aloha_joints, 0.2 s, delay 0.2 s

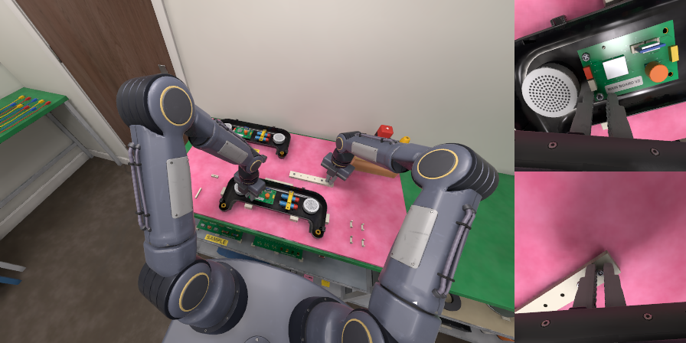R joints -1 58 10 72 -35 57 57, 584 -139 36, 0 0 -100, -49 -87 0, 8. L joints -10 38 -5 114 -31 34 11, 412 161 43, 0 0 -100, -39 -92 0, 15. Torso joints 530. Base. Camera 45 22 716, 58 17 -80, 29 -96 0
[-0.180, 0.659, -0.081, 1.998, -0.547, 0.599, 0.191, 0.14, -0.012, 1.018, 0.177, 1.262, -0.604, 1.002, 0.991, 0.07, 0.530, 0.000, 0.000, 0.000]

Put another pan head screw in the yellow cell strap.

[-0.175, 0.616, -0.061, 1.996, -0.533, 0.646, 0.161, 0.14, -0.020, 0.989, 0.182, 1.269, -0.594, 1.027, 0.986, 0.06, 0.530, 0.000, 0.000, 0.000]
